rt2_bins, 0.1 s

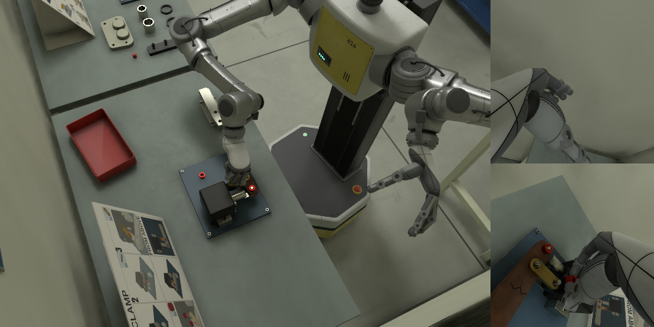R 586 77 111, 35 -8 -93, 21 98 0, 3, tips 18 37 122, 19 65 123, 7 48 69, -11 45 61. L 448 479 441, 89 2 -45, 10 -98 15, 104, tips 9 10 133, 25 -112 135, 6 -113 135, -11 -113 131. Base. Camera 934 567 1282, -31 -38 -87, -80 60 3

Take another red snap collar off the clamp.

0 128 127 128 128 128 128 255 128 129 128 128 128 128 128 128 128 128 129 128 128 128 128 128 128 128 0 128 128 128 128 128 128 128 128 128 128 128 128 128 128 128
